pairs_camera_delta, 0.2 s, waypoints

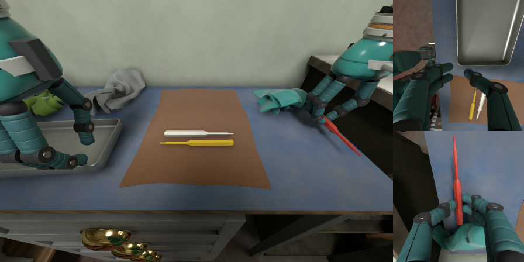R 291 -35 314, 0 73 68, -100 -2 2, 9, tips 0 -12 145, 12 13 147, -12 14 146. L -174 22 204, 0 73 69, 0 -69 73, 20, tips 0 19 146, 12 -18 147, -12 -18 147. Base. Head 0 43. Camera 1049, 0 -73 -68

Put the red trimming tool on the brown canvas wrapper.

R: position x=-3 y=+0 z=-1 rotation rx=+0.0 ry=-0.6 rz=-0.5 grip=-9 thumb thumb_x=+0 thumb_y=+9 thumb_z=-4 index index_x=+0 index_y=-8 index_z=-3 middle middle_x=+0 middle_y=-7 middle_z=-2 | L: position x=+0 y=+0 z=+0 grip=-1 thumb thumb_x=+0 thumb_y=+0 thumb_z=+0 index index_x=+0 index_y=-1 index_z=+0 middle middle_x=+0 middle_y=-1 middle_z=+0
